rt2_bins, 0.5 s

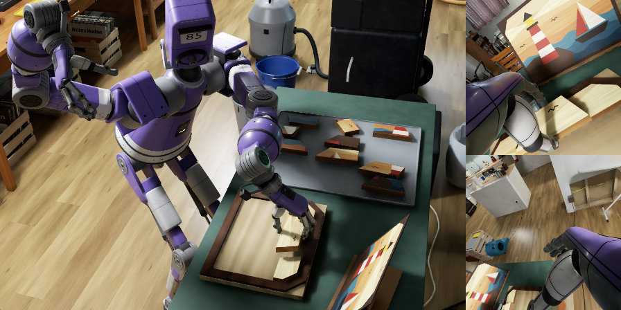R 326 -423 503, 62 53 -57, 40 -85 -35, 96, tips 15 -12 123, 21 106 124, 4 106 125, -13 107 122. L 646 -132 75, 1 0 -100, -88 -48 -1, 49, tips 15 -14 124, 24 -78 125, 6 -78 125, -11 -42 56. Base. Camera 1373 -984 1151, -60 54 -59, 69 72 -4

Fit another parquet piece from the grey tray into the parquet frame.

0 128 128 128 128 128 128 0 128 128 128 128 128 128 128 128 128 128 128 128 133 131 105 130 127 128 165 128 128 128 128 128 128 128 128 128 128 128 128 128 128 128
